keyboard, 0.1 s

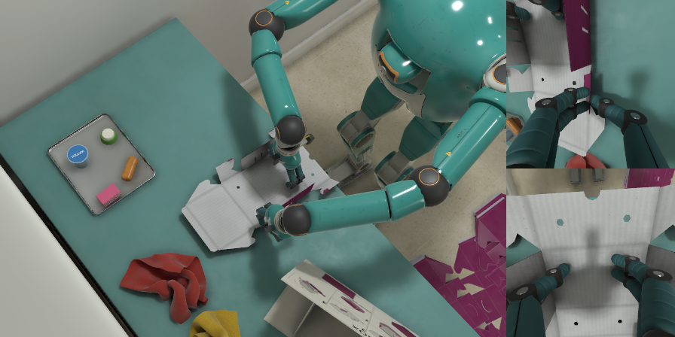R 147 1607 731, 1 100 -1, 59 -1 -80, 60, tips 0 -39 145, 12 38 146, -12 38 146. L 101 1576 568, -23 93 30, 49 37 -79, 0, tips 0 7 144, 12 -9 146, -12 -8 145. Base. Camera 1624, 4 91 42, 100 -4 0

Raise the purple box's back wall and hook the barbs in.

R> z2 L> d4 r4 w1 i1 e3 j2 index 0 1 -1
